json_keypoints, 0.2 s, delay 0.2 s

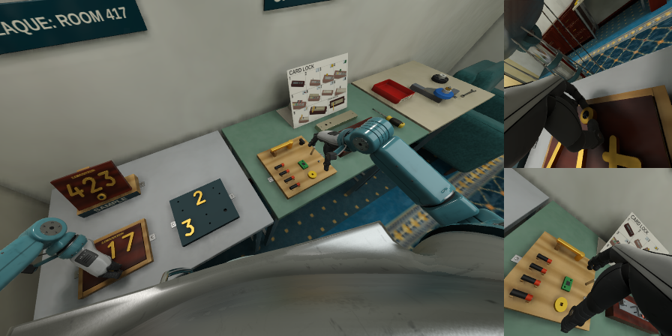R 413 -355 189, 0 0 -100, 100 0 0, 96, tips 15 -12 123, 21 106 124, 4 106 125. L 252 415 20, 0 -1 -100, 66 75 -1, 13, tips 19 -27 107, 18 -65 108, 6 -45 63. Base. Camera 94 -17 676, 55 -14 -82, -25 -97 0
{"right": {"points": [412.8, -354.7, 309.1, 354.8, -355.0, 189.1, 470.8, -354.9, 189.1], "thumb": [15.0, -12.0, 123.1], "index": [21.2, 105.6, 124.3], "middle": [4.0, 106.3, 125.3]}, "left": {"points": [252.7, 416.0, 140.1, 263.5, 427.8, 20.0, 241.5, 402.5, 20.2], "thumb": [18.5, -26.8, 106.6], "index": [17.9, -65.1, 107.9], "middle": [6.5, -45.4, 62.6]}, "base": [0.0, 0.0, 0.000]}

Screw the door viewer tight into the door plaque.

{"right": {"points": [412.5, -355.1, 309.1, 354.5, -355.3, 189.1, 470.5, -355.2, 189.1]}, "left": {"points": [253.3, 413.7, 139.9, 258.6, 431.5, 19.9, 248.3, 395.5, 19.9], "thumb": [18.1, -23.6, 106.5], "index": [17.7, -68.3, 107.9], "middle": [6.5, -44.9, 63.1]}, "base": [0.0, -0.2, 0.000]}
